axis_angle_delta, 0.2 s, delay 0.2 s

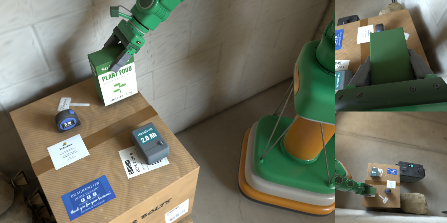R 787 286 948, 54 54 -65, 71 -71 0, 69. Camera 433 938 1608, 15 -60 -79, -97 -25 0

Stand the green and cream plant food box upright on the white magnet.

position: 0.2 0.9 3.5; rotation: 0.46 -0.88 -0.14 0.3; gripper: 6.3
